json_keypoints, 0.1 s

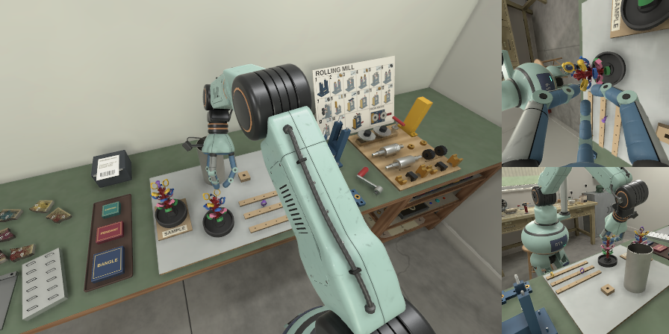R 467 -24 175, -51 36 -78, 47 -64 -60, 20, tips 0 -18 147, 16 9 147, -16 9 147. Base. Camera 37 164 736, 56 -40 -73, -58 -82 0
{"arm": {"points": [528.3, -66.7, 269.1, 457.5, -10.5, 187.6, 476.5, -36.5, 163.2], "thumb": [0.0, -18.1, 146.9], "index": [16.0, 9.3, 146.8], "middle": [-15.5, 9.3, 146.8]}, "base": [0.0, 0.0, 0.000]}

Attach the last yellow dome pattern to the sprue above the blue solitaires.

{"arm": {"points": [522.8, -86.2, 277.7, 454.5, -32.6, 192.5, 473.0, -60.7, 169.7], "thumb": [0.0, -17.8, 146.8], "index": [16.0, 9.5, 146.7], "middle": [-14.8, 8.8, 146.7]}}
